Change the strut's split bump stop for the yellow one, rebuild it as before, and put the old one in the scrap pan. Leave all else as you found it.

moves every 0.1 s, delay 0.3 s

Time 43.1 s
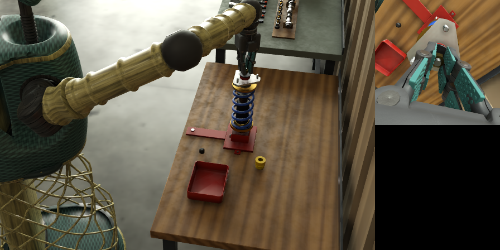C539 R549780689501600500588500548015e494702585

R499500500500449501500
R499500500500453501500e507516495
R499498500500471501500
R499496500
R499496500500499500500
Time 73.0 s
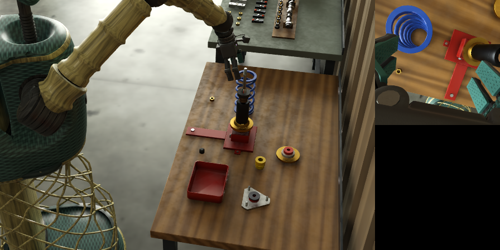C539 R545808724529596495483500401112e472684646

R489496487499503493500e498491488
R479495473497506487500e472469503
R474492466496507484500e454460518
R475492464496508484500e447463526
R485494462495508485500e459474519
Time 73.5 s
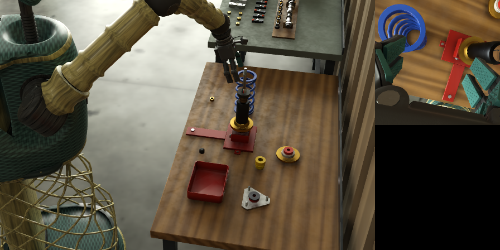C539 R541808717538592492479500402075e473681639

R497495460495507486500e480486506
R511496464495507487500e499497498
R523497471494507488500e512507495
R528500480495505491500e516511495
R528500486
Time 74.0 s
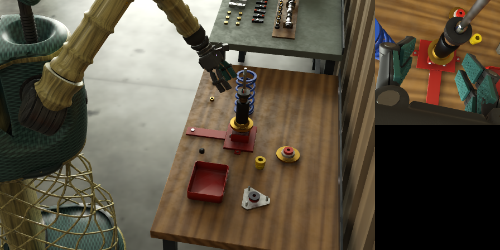C539 R536804697560577479466501406075e457669645

R524499489499501498500
R519499491
R511500496
hold
R500500500
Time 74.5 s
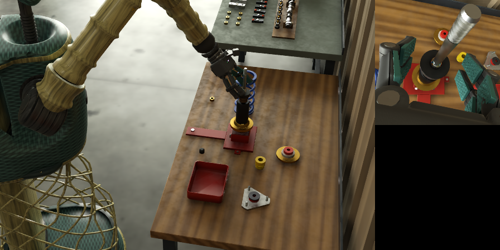C539 R550804689565571472461500408075e463673643

hold
R500500500500500500463
R500500500
hold
hold
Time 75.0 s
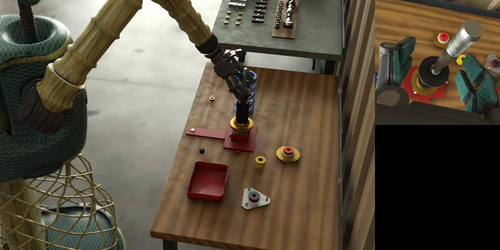C539 R551804689565570472461500408069e463674643

R500499500
R500489500e498495492
R500476500e494489487
R499467500e490485484
R499462500e487484483
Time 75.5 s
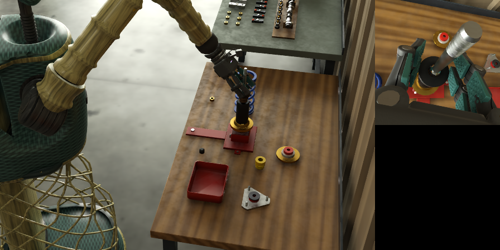C539 R551802689565570472461500408048e463673641

R500460500e487484482
R500460500e487485483
R500460500e488486484
R500460501e488487485
R498463504500502500500e489490490
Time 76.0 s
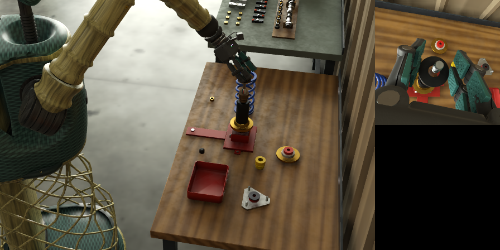C539 R551782688565571473461500408048e456664632

R495469507500503500500
R491487514500504500500
R486507522500504500500
R483526527499505500500e502511534
R482536528499506500500e505516538
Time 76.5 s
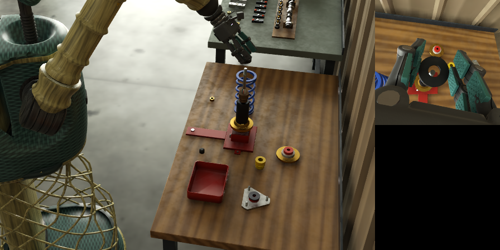C539 R548765692564571470458500409048e450659629

R483541525500506500500e506519539
R483543524501505500500e514523531
R484544523500505500500e525529521
R485545522500506500500e533535514
R486546521501506500500e535538511
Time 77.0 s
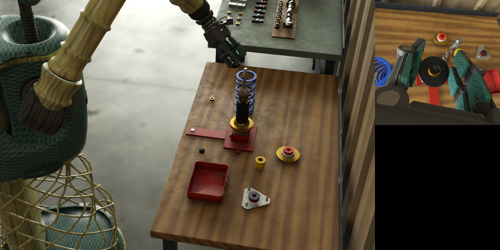C539 R539784706561571463448500414048e454668648

R486546519500505500500e534540512
R487546518500505500500e535544511
R488548517500506500500e529544514
R490549514500506500500e527547513
R490549513500505500500e529552509
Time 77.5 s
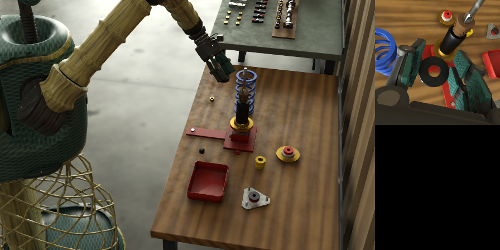C539 R531809717556571457439500421048e472690656

R492550510500505499500e527553507
R494551509501506499500e523554508
R495551507501506500500e521554506
R496549504500505500500e519554503
R498542501500503500500e517549498
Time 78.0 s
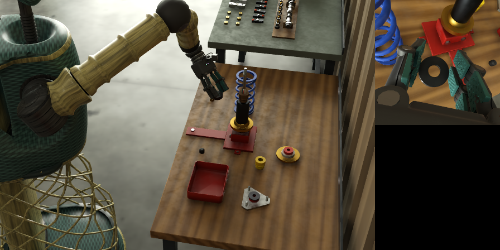C539 R526837724551571451430500428048e487719662

R499534500500502500500e510536500
R499522500e503519503
R498513501e501511503
R499506500e501504499
hold
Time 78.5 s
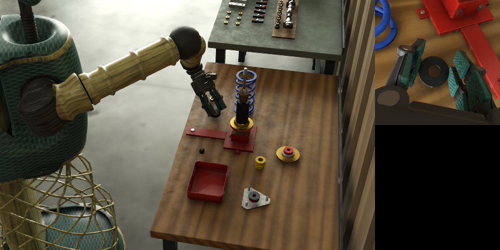C539 R525858725547570447426500433048e494741663

hold
R500503500501500500527
hold
R501501499500500500500
hold
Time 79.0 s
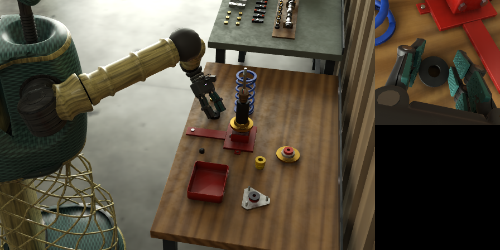C539 R525859725548571448426500433051e494742663

R497494503
R491486510
R486478515
R485473516500499500500e493485506
R489467511500497500500e494478500
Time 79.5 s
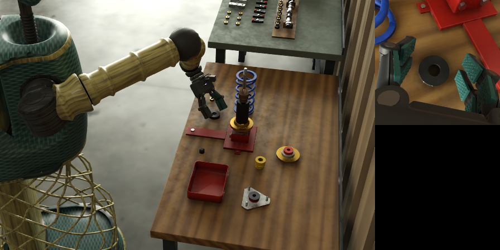C539 R524857727548571448426500433075e493740664

R493459502500494500500e495467491
R498453492500492500500e498460479
R501453481500491500500e500458469
R505458472500491500491e501459462
R508463465500492501500e502462457
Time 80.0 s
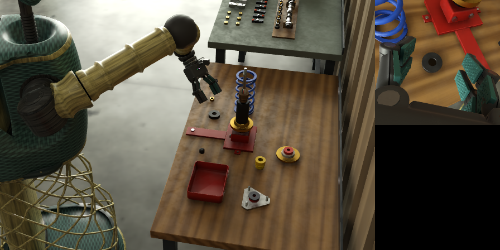C539 R518837730552571452432500427075e490725661

R511466461499492501500e502465453
R514470459499491500500e501469452
R518474460500491500500e500474451
R524477461500492500500e500479450
R530482464500492500500e501485453
